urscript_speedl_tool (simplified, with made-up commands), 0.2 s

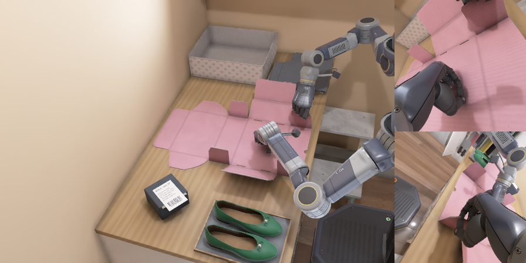R 342 1140 1249, 0 100 1, -38 1 -92, 0, tips 18 39 105, 19 53 105, 6 44 66, -10 40 59, -21 40 53. L 178 1212 1147, 0 100 2, 0 2 -100, 0, tips 18 -40 104, 20 -50 105, 7 -45 63, -11 -43 56, -22 -42 51. Base. Camera 2009, -6 69 72, 100 9 0

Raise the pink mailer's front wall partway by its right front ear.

right: speedl(in_tool([-0.043, 0.001, -0.026, 0.00, 0.00, 0.00]), a=5)
right: rq_move(255)
right: set_thumb([0.000, 0.000, 0.000])
right: set_index([0.000, 0.000, 0.000])
right: set_middle([0.000, 0.000, -0.006])
right: set_ring([0.001, 0.003, -0.005])
right: set_little([-0.001, 0.003, -0.006])
left: speedl(in_tool([0.000, 0.000, 0.000, 0.00, 0.00, 0.00]), a=5)
left: rq_move(255)
left: set_thumb([0.000, 0.000, 0.000])
left: set_index([0.000, 0.000, 0.000])
left: set_middle([0.000, 0.000, 0.000])
left: set_ring([0.000, 0.000, 0.000])
left: set_little([0.000, 0.000, 0.000])
set_base([0.000, 0.000, 0.00])
